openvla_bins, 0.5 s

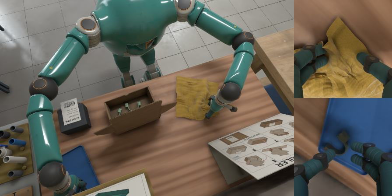R -285 391 704, 0 69 73, 53 -62 58, 24, tips 0 -21 145, 12 20 147, -12 20 147. L 315 59 892, -1 35 94, -52 80 -31, 44, tips 0 30 144, 12 -30 145, -12 -32 145. Base. Camera 1646, 1 -36 -93

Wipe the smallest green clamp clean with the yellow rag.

134 144 142 126 128 130 48 128 128 128 128 128 128 128 128 128 128 128 128 128 128 128 96 128 128 128 128 128 128 128 128 128 128 128 128
